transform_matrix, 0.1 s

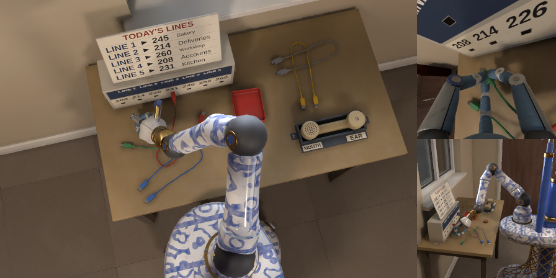R 550 190 49, 62 40 -67, -41 -57 -71, 5, tips 0 -8 144, 12 4 146, -11 3 146. Base. Camera 72 58 1510, 24 -5 -97, -22 -97 -1
matrix: 0.669 -0.407 0.622 0.550 -0.718 -0.569 0.400 0.190 0.192 -0.714 -0.673 0.049; gripper: 0.005; thumb: 0.000 -0.008 0.144; index: 0.012 0.004 0.146; middle: -0.011 0.003 0.146
base: 0.000 0.000 0.000

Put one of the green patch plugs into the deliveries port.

matrix: 0.610 -0.393 0.688 0.549 -0.689 -0.693 0.214 0.189 0.392 -0.605 -0.693 0.061; gripper: 0.002; thumb: 0.000 0.002 0.138; index: -0.011 -0.005 0.132; middle: 0.012 -0.006 0.131
